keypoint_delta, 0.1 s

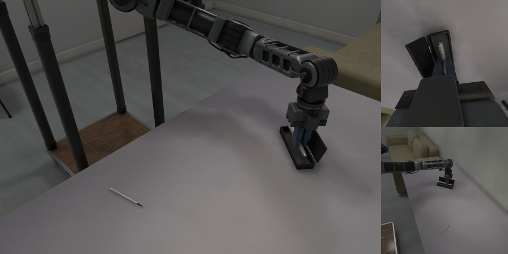R 305 603 692, -1 100 -1, -100 -1 -5, 10. Camera 648, -1 62 79, 100 2 0

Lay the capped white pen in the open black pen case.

R500504500497501499506501500
